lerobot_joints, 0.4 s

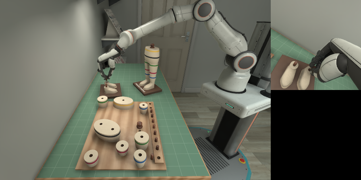R joints 33 41 75 5 27 -22, 751 -399 104, 6 -3 -100, 90 -44 7, 0, tips 21 54 176, 34 74 178, 8 74 177, -14 61 80, -32 59 73. Torso joints 531. Base. Camera 910 464 492, -34 -79 -50, -92 39 1
{"j1.pos": 32.8, "j2.pos": 41.1, "j3.pos": 75.1, "j4.pos": 4.7, "j5.pos": 26.8, "j6.pos": -22.5, "grip.pos": 0, "thumb_x.pos": 21.4, "thumb_y.pos": 54.2, "thumb_z.pos": 175.9, "index_x.pos": 34.1, "index_y.pos": 73.7, "index_z.pos": 178.3, "middle_x.pos": 8.3, "middle_y.pos": 73.9, "middle_z.pos": 177.4, "ring_x.pos": -14.2, "ring_y.pos": 60.9, "ring_z.pos": 79.7, "little_x.pos": -31.6, "little_y.pos": 59.3, "little_z.pos": 72.7, "t1.pos": 530.5, "forward.pos": 0.0, "left.pos": 0.0, "turn_left.pos": 0.0}

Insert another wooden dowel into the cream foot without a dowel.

{"j1.pos": 32.6, "j2.pos": 41.7, "j3.pos": 75.6, "j4.pos": 5.1, "j5.pos": 25.6, "j6.pos": -22.2, "grip.pos": 0, "thumb_x.pos": 22.3, "thumb_y.pos": 60.3, "thumb_z.pos": 174.2, "index_x.pos": 33.0, "index_y.pos": 69.9, "index_z.pos": 177.0, "middle_x.pos": 8.3, "middle_y.pos": 71.9, "middle_z.pos": 176.4, "ring_x.pos": -14.2, "ring_y.pos": 60.5, "ring_z.pos": 79.8, "little_x.pos": -30.4, "little_y.pos": 58.9, "little_z.pos": 72.4, "t1.pos": 530.5, "forward.pos": 0.0, "left.pos": 0.1, "turn_left.pos": 0.0}
